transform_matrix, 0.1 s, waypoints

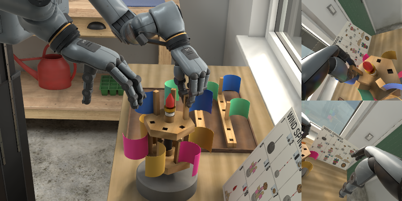R 466 -294 379, 22 1 -98, 97 6 22, 96, tips 17 -13 122, 29 106 123, 6 107 125, -18 107 121. L 553 -26 261, 5 -5 -100, -87 49 -7, 0, tips 17 -35 123, 24 -56 125, 6 -45 63, -14 -43 57. Base. Camera 828 -1047 812, -31 83 -47, 93 36 2
right matrix: -0.062 0.974 0.218 0.466 0.998 0.061 0.012 -0.294 -0.002 0.219 -0.976 0.379; gripper: 0.096; thumb: 0.017 -0.013 0.122; index: 0.029 0.106 0.123; middle: 0.006 0.107 0.125; ring: -0.018 0.107 0.121
left matrix: -0.490 -0.870 0.053 0.553 -0.872 0.488 -0.051 -0.026 0.019 -0.071 -0.997 0.261; gripper: 0.000; thumb: 0.017 -0.035 0.123; index: 0.024 -0.056 0.125; middle: 0.006 -0.045 0.063; ring: -0.014 -0.043 0.057
base: 0.000 0.000 0.000

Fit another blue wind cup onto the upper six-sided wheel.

right matrix: -0.062 0.974 0.219 0.466 0.998 0.061 0.011 -0.294 -0.002 0.219 -0.976 0.379; index: 0.029 0.106 0.124
left matrix: -0.309 -0.949 0.059 0.546 -0.951 0.308 -0.038 -0.018 0.017 -0.068 -0.998 0.261; thumb: 0.022 -0.053 0.117; index: 0.023 -0.037 0.117; ring: -0.013 -0.042 0.057
